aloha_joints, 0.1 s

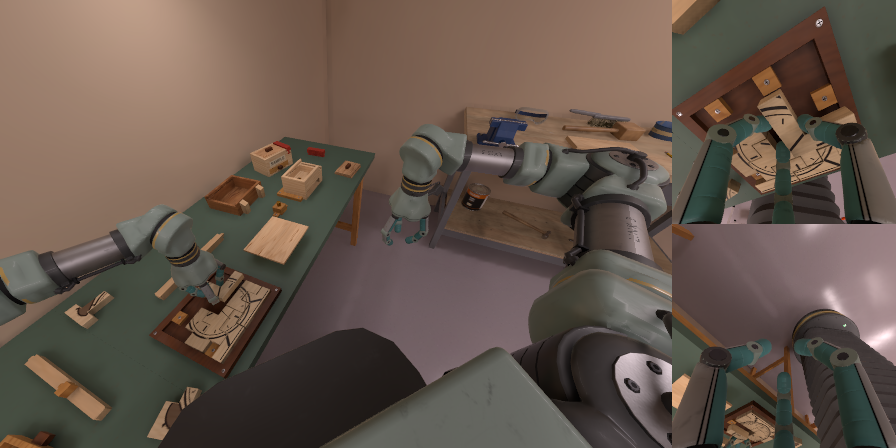R joints 94 68 -91 120 -124 111 37, 405 -347 170, 0 0 -100, -93 37 0, 39, tips 0 -25 146, 20 11 147, -30 17 147. L joints 82 32 -96 96 -127 98 -9, 508 153 59, -1 1 -100, 72 -70 -1, 32, tips 0 26 147, 20 -12 147, -20 -13 147. Torso joints 348. Base. Camera 102 -34 606, 66 -28 -70, -39 -92 0
[1.436, 0.566, -1.672, 1.679, -2.225, 1.703, -0.162, 0.23, 0.000, 0.026, 0.147, 0.020, -0.012, 0.147, -0.020, -0.013, 0.147, 1.636, 1.190, -1.593, 2.089, -2.163, 1.938, 0.651, 0.27, 0.000, -0.025, 0.146, 0.020, 0.011, 0.147, -0.030, 0.017, 0.147, 0.348, 0.000, 0.000, 0.000]

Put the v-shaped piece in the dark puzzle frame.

[1.429, 0.567, -1.672, 1.679, -2.230, 1.695, -0.158, 0.12, 0.000, 0.015, 0.143, 0.019, -0.006, 0.145, -0.018, -0.005, 0.145, 1.636, 1.190, -1.593, 2.089, -2.163, 1.937, 0.650, 0.27, 0.000, -0.025, 0.146, 0.019, 0.012, 0.148, -0.030, 0.018, 0.147, 0.348, 0.000, 0.000, 0.000]
